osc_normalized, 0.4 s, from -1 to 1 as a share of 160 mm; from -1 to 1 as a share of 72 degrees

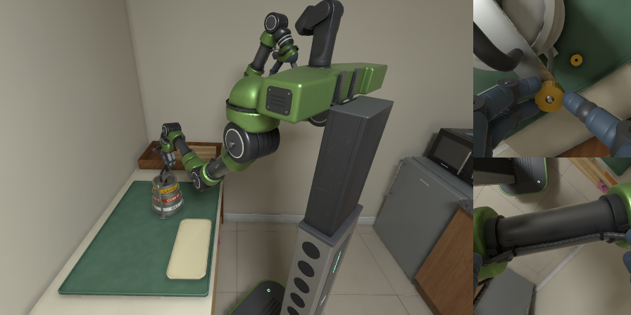R 276 -198 1513, 0 0 -100, 100 0 0, 126, tips 0 -75 146, 12 74 147, -12 74 147. L 746 136 1043, 0 0 -100, 100 5 0, 18, tips 0 18 145, 12 -18 145, -12 -18 146. Base. Camera -289 667 1697, 61 -63 -48, -71 -70 3

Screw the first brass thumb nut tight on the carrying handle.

[0.000, 0.000, 0.000, 0.000, 0.000, 0.000, -1.00, 0.000, 0.000, 0.000, 0.000, 0.000, 0.000, 0.000, 0.000, 0.000, -0.005, -0.001, -0.003, 0.003, -0.002, 0.141, 0.65, 0.000, 0.074, 0.023, 0.000, -0.031, 0.007, 0.000, -0.043, 0.010, 0.000, 0.000, 0.000]
